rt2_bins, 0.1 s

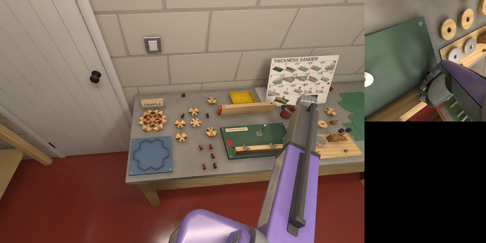R 636 -170 46, -74 33 -59, 28 -64 -71, 3, tips 15 32 122, 16 64 122, 6 37 87, -9 32 79, -18 32 70. Base. Camera 27 195 831, 57 20 -80, 33 -94 0

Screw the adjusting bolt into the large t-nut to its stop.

0 128 128 127 94 113 129 248 128 130 127 128 127 128 128 127 126 128 128 127 128 128 128 128 128 128
